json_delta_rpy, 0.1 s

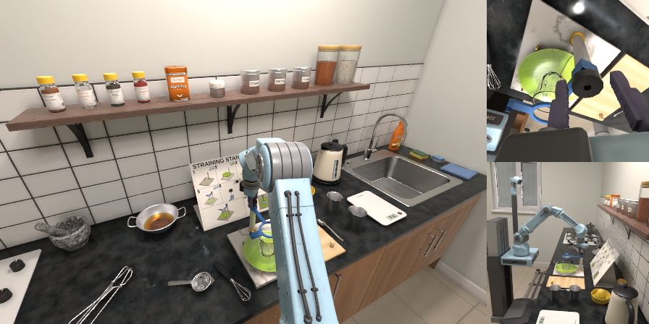R 624 -177 176, 1 0 -100, 66 -75 0, 46. Base. Camera 22 145 731, 79 -38 -48, -43 -90 0

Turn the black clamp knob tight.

{"arm": {"position": {"x": -1.3, "y": -2.9, "z": 0.2}, "rotation": {"roll": -0.3, "pitch": 0.2, "yaw": 8.8}}}
